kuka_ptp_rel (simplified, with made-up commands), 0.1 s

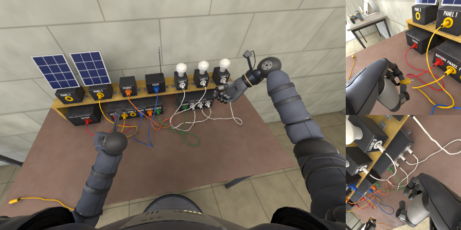R joints 44 37 -26 83 86 -95 97, 565 -181 231, -17 95 -26, 28 -20 -94, 7, tips 18 31 106, 18 63 108, 6 44 74, -10 41 66, -21 39 59. L joints -6 12 -16 130 -34 -104 99, 416 281 98, 43 -3 -90, -8 -100 -1, 0, tips 17 -36 105, 19 -57 108, 6 -45 63, -10 -43 56, -22 -42 51. Torso joints 773. Base. Head 0 53. Camera 124 0 656, 61 0 -80, 0 -100 0

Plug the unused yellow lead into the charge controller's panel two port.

R: PTP_REL {A1 0.01, A2 0.01, A3 0.00, A4 0.05, A5 0.01, A6 -0.02, A7 0.05}
R: GRIP(7.3)
L: PTP_REL {A1 2.19, A2 -0.49, A3 -2.04, A4 -2.98, A5 -0.05, A6 0.74, A7 0.99}
